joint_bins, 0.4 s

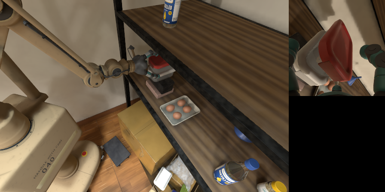R joints -47 41 153 -5 11 67, 513 510 238, 68 70 -20, 70 -55 46, 117, tips 0 -77 119, 46 27 120, -66 38 120. Torso joints 92. Camera 628 -85 680, -16 62 -77, 96 28 3

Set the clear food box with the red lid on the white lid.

124 103 154 109 129 147 226 128 128 128 128 128 128 128 128 128 128
